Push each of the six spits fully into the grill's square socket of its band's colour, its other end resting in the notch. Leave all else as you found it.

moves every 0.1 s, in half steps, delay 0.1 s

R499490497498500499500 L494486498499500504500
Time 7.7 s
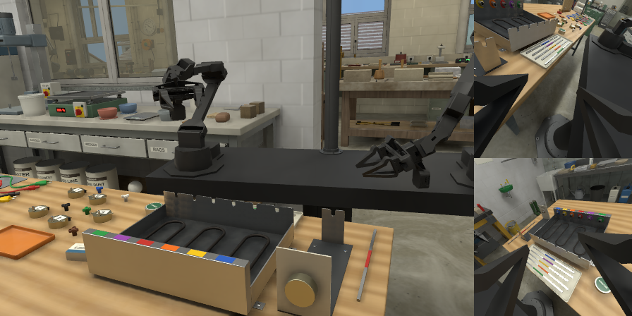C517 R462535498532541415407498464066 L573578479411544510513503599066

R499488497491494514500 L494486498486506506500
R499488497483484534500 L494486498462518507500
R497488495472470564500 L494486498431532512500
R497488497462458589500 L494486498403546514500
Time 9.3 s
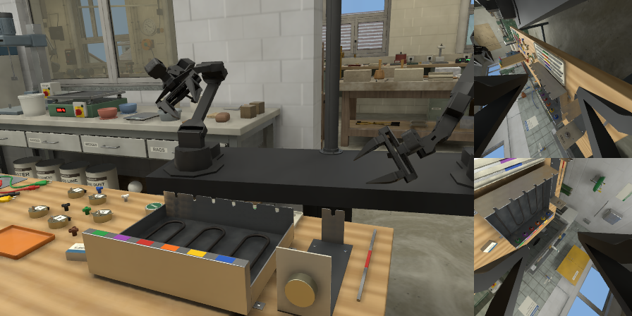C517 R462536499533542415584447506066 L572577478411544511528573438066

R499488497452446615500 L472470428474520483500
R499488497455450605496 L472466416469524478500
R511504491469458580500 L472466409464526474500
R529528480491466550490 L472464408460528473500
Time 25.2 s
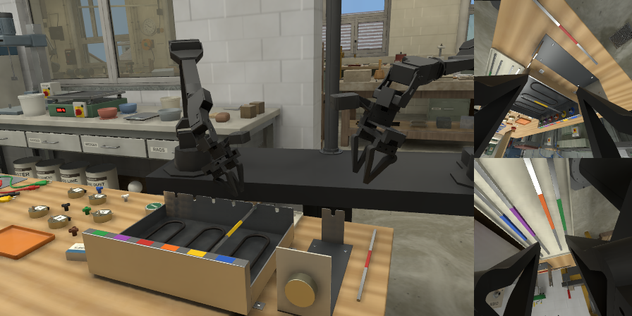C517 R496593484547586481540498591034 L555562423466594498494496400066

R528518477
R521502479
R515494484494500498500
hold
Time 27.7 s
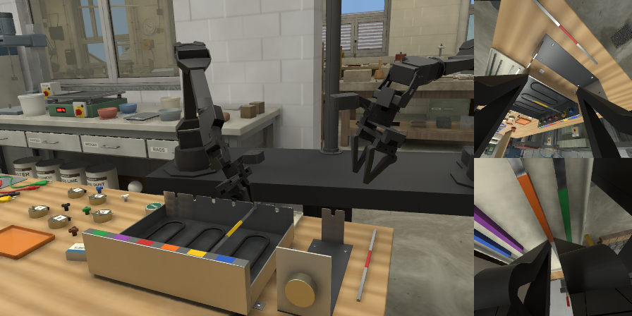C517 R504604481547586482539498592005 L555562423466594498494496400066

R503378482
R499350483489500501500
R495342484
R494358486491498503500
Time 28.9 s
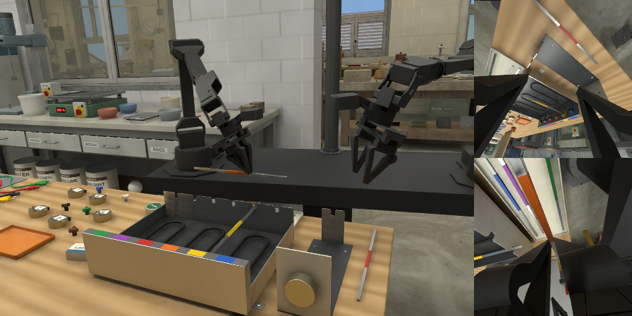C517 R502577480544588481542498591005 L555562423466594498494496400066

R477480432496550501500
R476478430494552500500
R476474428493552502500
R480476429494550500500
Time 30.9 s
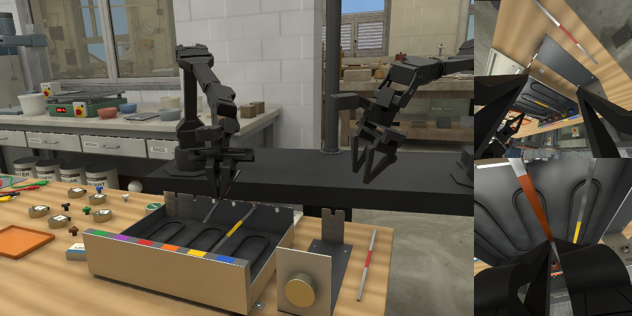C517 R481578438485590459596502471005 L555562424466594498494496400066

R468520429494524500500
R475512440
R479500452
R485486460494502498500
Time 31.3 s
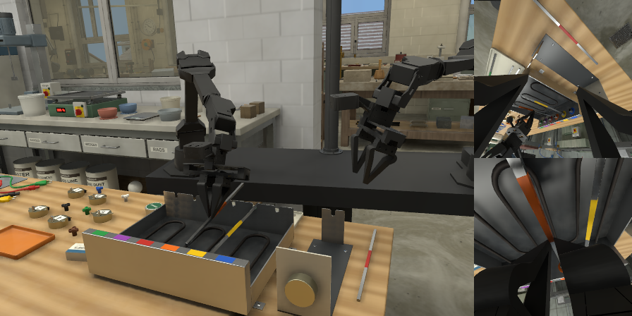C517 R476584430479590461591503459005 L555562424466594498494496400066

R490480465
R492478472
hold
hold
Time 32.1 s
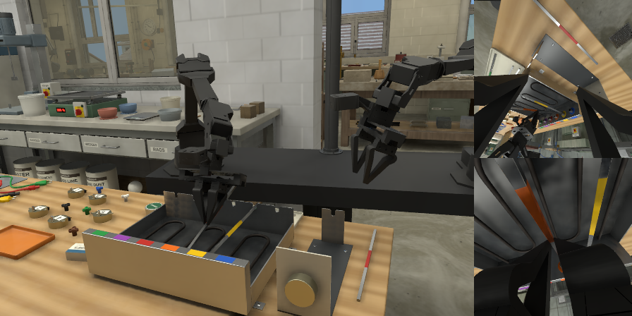C517 R474586426479590461591503458005 L555562424466594498494496400066

R520454502461494511500
R514460494
R503468484482494505500
R494470479
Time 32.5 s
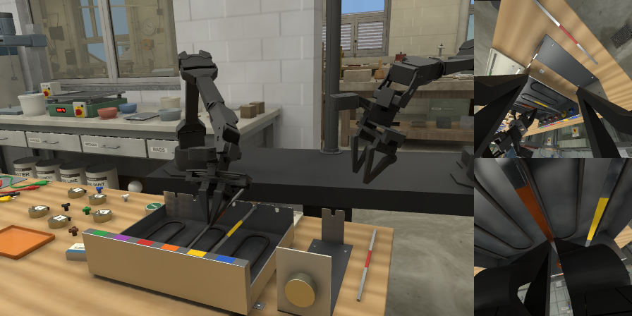C517 R476587427473581448591503458005 L555562424466594498494496400066

R492470479491500501500
R489472480
R492474479
hold
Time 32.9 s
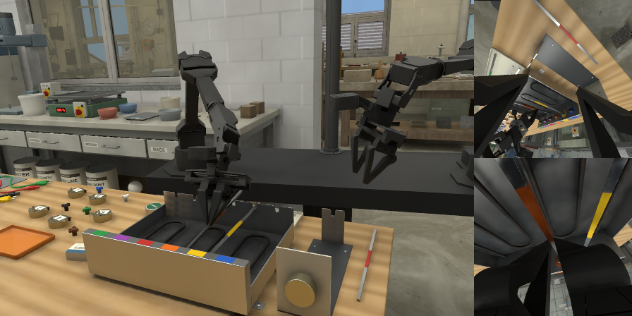C517 R475586426473580447591503459005 L555562424466594498494496400066

hold
R497474484
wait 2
R493472483
R488470477
R484468476
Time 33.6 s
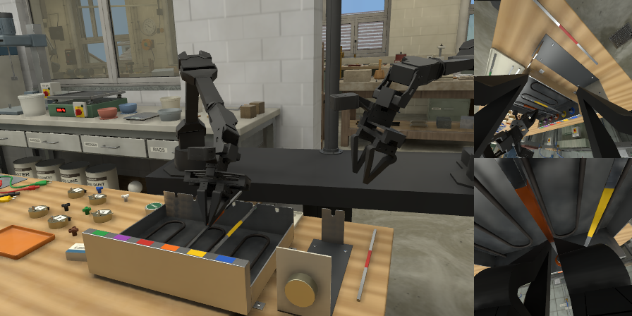C517 R475586425473580447591503458005 L555562424466594498494496400066

R482468476
R487470475
R491472474
hold
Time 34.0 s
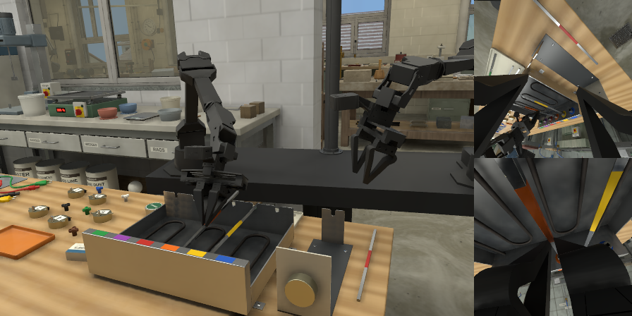C517 R473585424473580447591504459005 L555562424466594498494496400066

hold
hold
R498484487489500501500
R502494488486500504500
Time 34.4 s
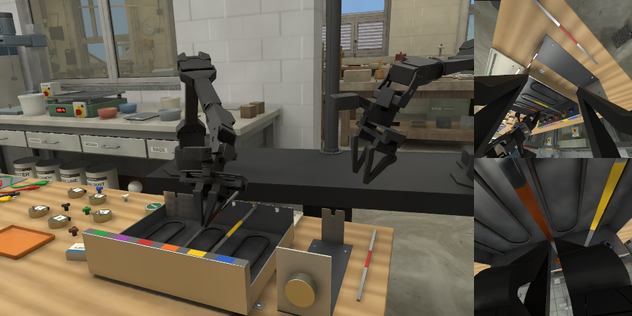C517 R473585423473580447591504459005 L555562424466594498494496400066

R494492477484502505500
R486484471484502505500
R484480470486500504500
R484478472
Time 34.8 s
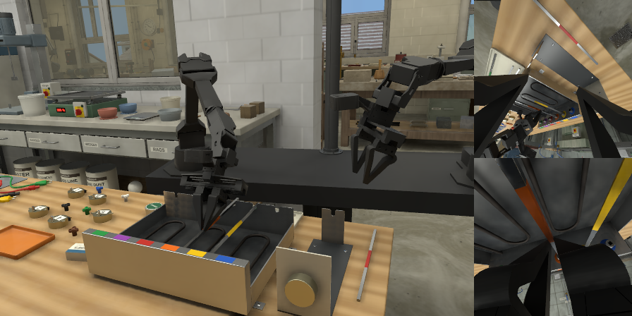C517 R472587421470576443590503457005 L555562424466594498494496400066

hold
R486474479492500500500
hold
hold
R486474479492500500512
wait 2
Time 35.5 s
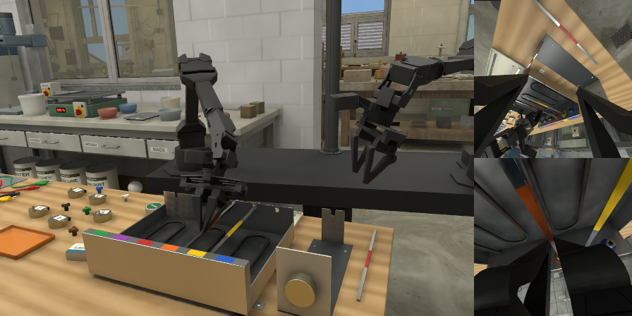C517 R472587420470576442591504458013 L555562424466594498494496400066

hold
hold
hold
R498446485492500498500
R498418487490498499503
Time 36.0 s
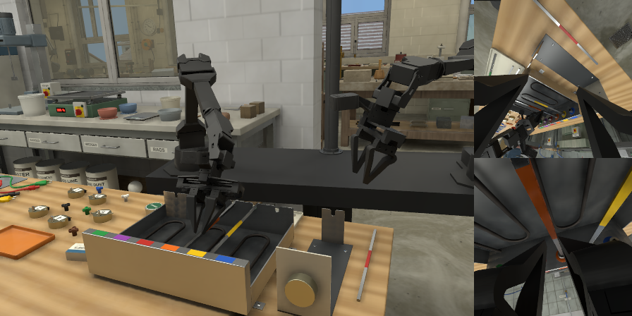C517 R470587420470575442590504457017 L555562424466594498494496400066

R498396499494486500500
R500382513496474501504
R503394530499462502500
R504428547503458503500
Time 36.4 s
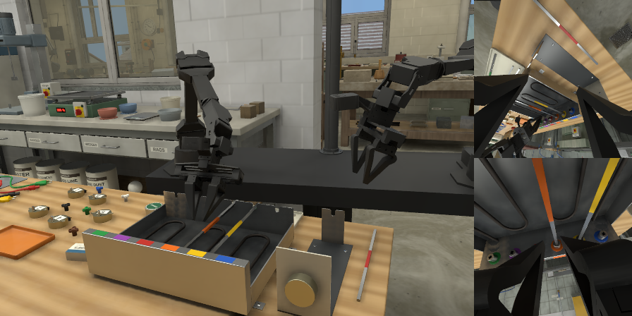C517 R471579421474576440594507467022 L555562424466594498494496400066

R507452557505454504500
R510464562505454504500
R511468564505454504500
R513468567503454503500
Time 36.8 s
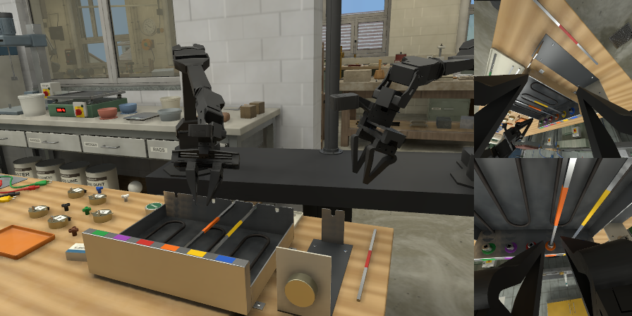C517 R473576430487580441599512494022 L555562424466594498494496400066

R512470569503454503500
R510472570503454503503
R510474570505454504500
R510476568507454504500
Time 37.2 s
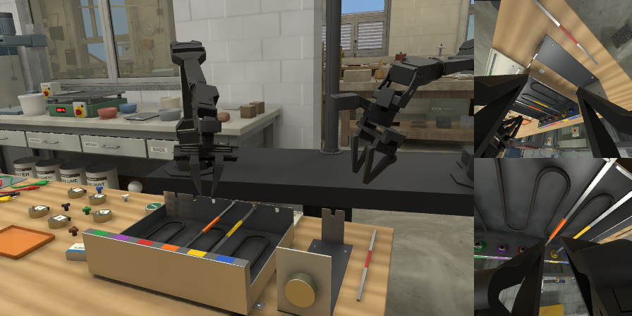C517 R475576442499583445596516523025 L555562424466594498494496400066

R510476568508456502500
R510476568508456502500
R510476570508456502500
R510478570508456502500
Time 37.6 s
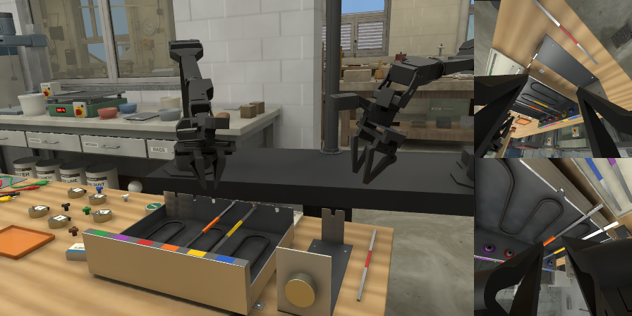C517 R477576453510587452585517549025 L555562424466594498494496400066

R512482571507454504500
R512488569507454504500
R511496564509454505500
R511510560509454505500
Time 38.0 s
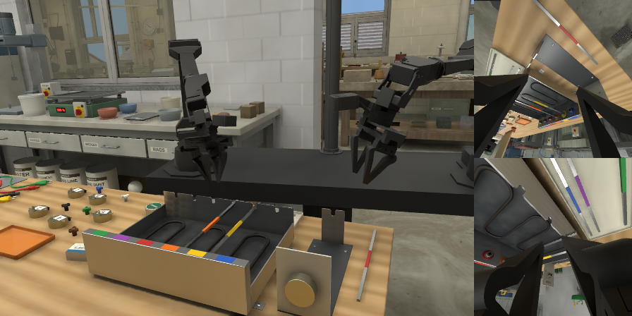C517 R479577465519591462568516572025 L555562424466594498494496400066

R508546549511456504500
R510580535511458504500
R516596515510466503500
R523590499504476501500
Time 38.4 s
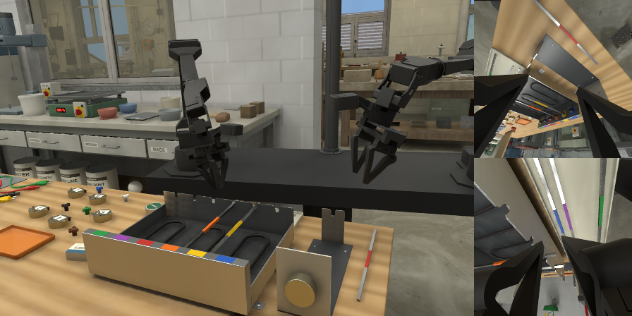C517 R481586473524594475546512588025 L555562424466594498494496400066

R527560487
R530536484
R525514487497498497500
hold
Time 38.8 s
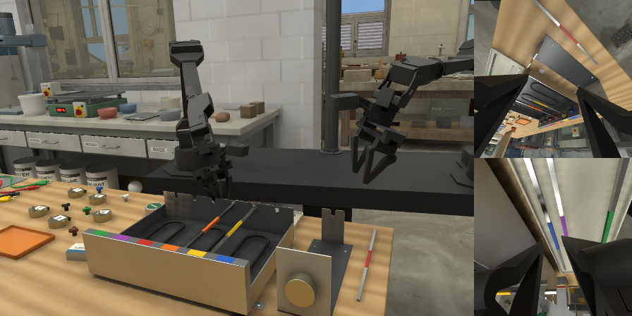C517 R484597473525594479540510591025 L555562424466594498494496400066

R511490485
hold
R509490484496500499490
R512498481
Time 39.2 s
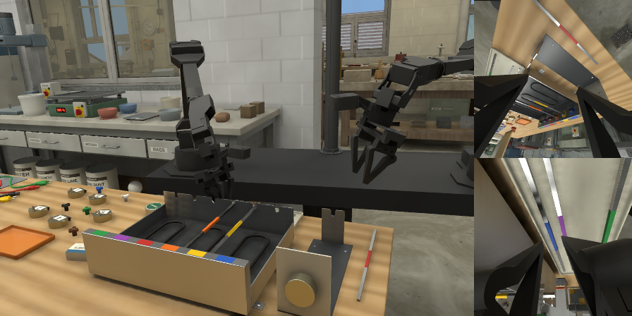C517 R485598472526594479540510591024 L555562424466594498494496400066

R518508476
R522516476
R525516474
R524512476
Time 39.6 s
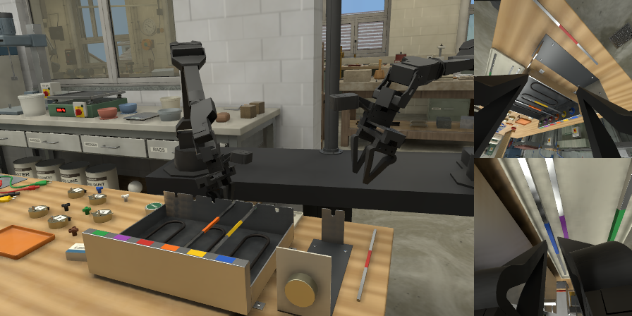C517 R486601471525595479540509591015 L555562424466594498494496400066

R524508478
R521504479
R521502481
R516496482494500498500
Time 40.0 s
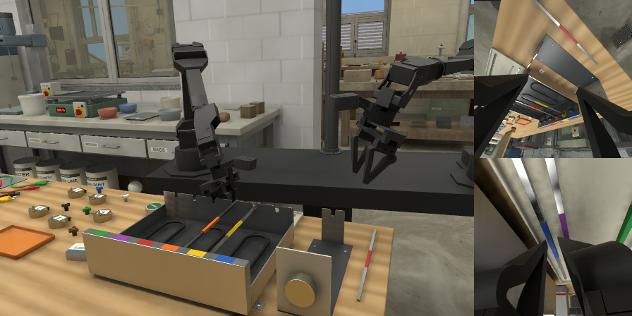C517 R489604470525595479540509591015 L555562424466594498494496400066

hold
hold
hold
R510490488494500498485
hold
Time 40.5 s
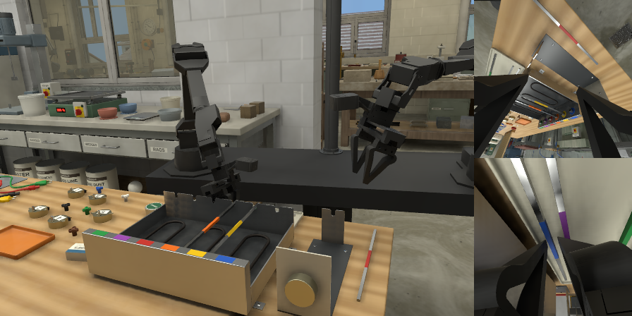C517 R489605469525594479540510591015 L555562424466594498494496400066

R510490488
R509490490
R509486490
R510470488494498498500
R509452492
R512446521499498496500
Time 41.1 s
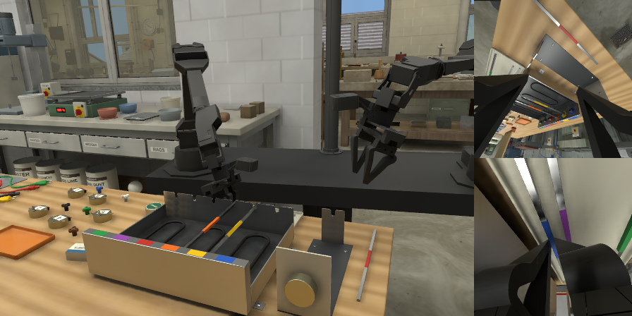C517 R490605469525594478540510591006 L555563424466594498494496400066

R518444550504500493500
R525460581511498491500
R528480592516496490500
R525502573513496492500
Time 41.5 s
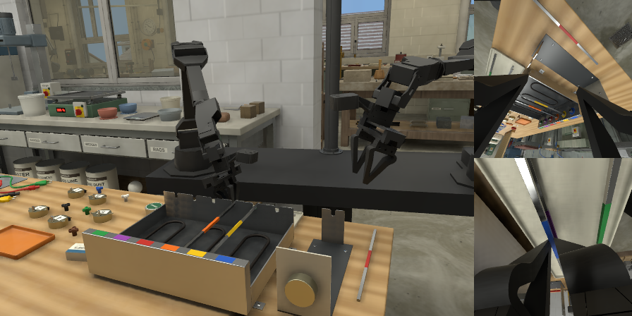C517 R491601476527595483540505592006 L555563424466594498494496400066

R517520545508498494500
R511522520
R506520506501500498510
R504512501500500500509
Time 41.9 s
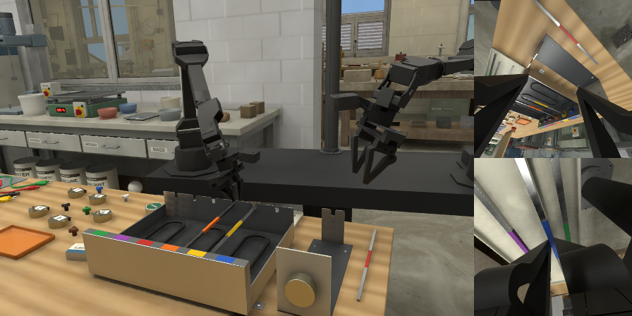C517 R493603485530595490539497592006 L555563424466594498494496400066

hold
hold
hold
hold
R497474497495500496503
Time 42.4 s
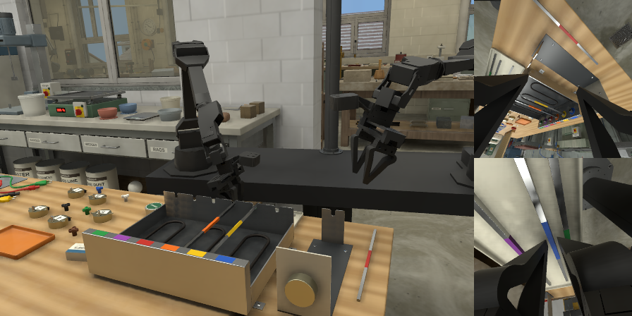C517 R493605486530595490539497592014 L555563424466594498494496400066

R488454498492500491510
R469446505486500477500
R453450510480502464508
R442460520476506455500
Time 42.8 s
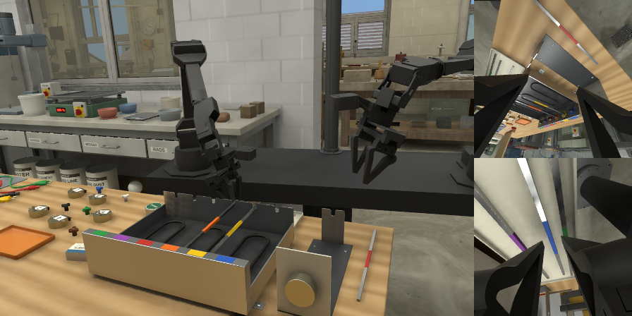C517 R491601487536593489536498593032 L555563424466594498494496400066

R443468520479510454500
R464482516485510460500
R483496507491510470500
R497502503
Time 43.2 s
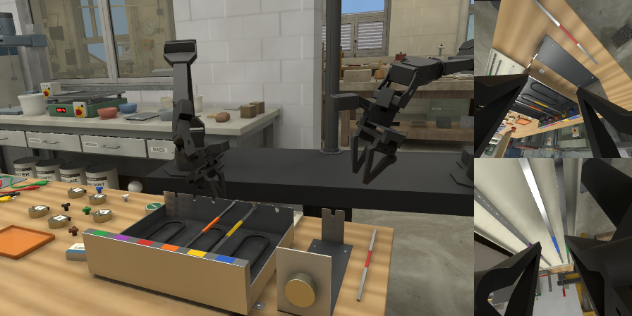C517 R483598491555581479537499593032 L555563424466594498494496400066

R501506503499504491503
R502502501
R501498498501502498500
hold
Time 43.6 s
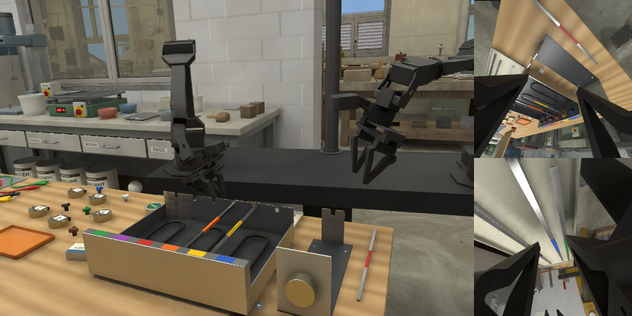C517 R483599491558578477538498592035 L555563424466594498494496400066

hold
R508502488501500498479
R515506479
R520508475
R524506476
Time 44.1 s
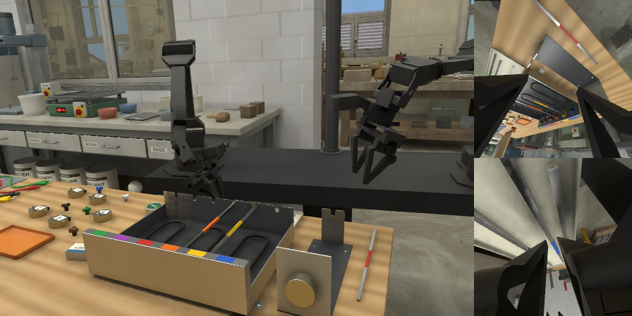C517 R484601491559578478539496592014 L555563424466594498494496400066

R521506479
R519504481
R514500483
hold
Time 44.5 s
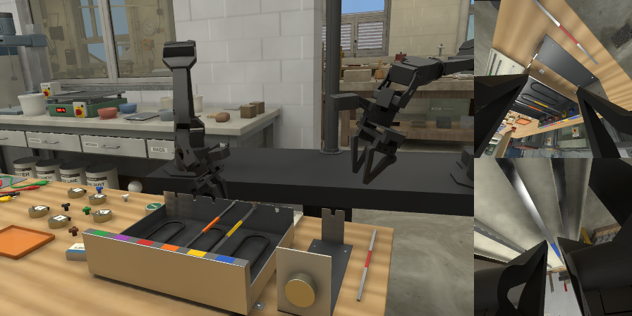C517 R487603489559578479539496592014 L555563424466594498494496400066

R506494487
hold
R506492487496500501486
hold
R505492489
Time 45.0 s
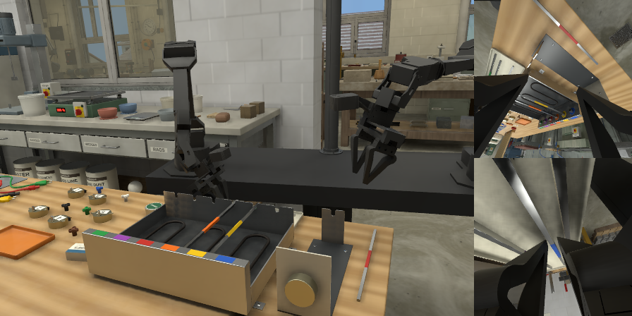C517 R487603489559578478539496592012 L555563424466594498494496400066

hold
R505490489
R502478486494500498500
R499458483494502498500
R497422482494502500500
R493384481
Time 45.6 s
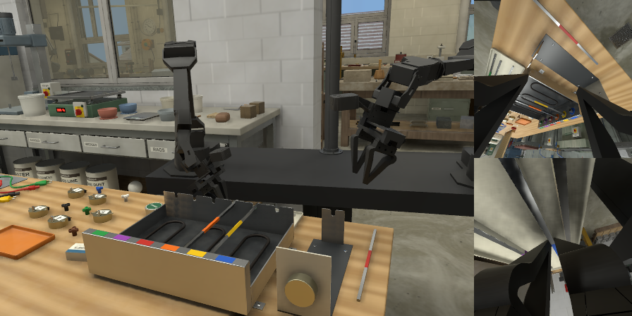C517 R487603489559578479539496592005 L555563424466594498494496400066

R493356483491500503500
R492348487
R492368491492498504500
R494396494492498504500
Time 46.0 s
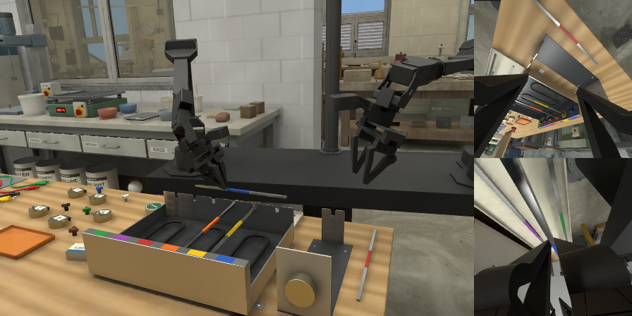C517 R487589488558578478541495591005 L555563424466594498494496400066

R494430492
hold
hold
hold
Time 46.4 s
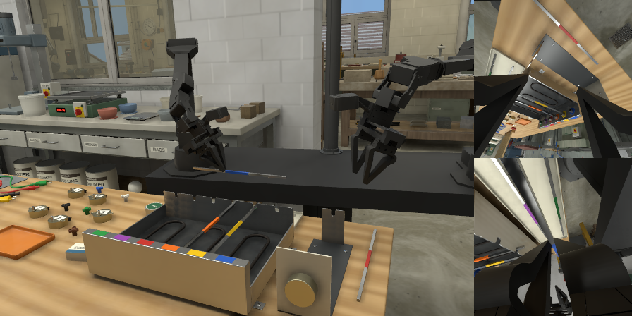C517 R486576489557580479540496592005 L555563424466594498494496400066

R507472479491508501500
R515468467491516503500
R525466453489528509500
R535466442488536511500
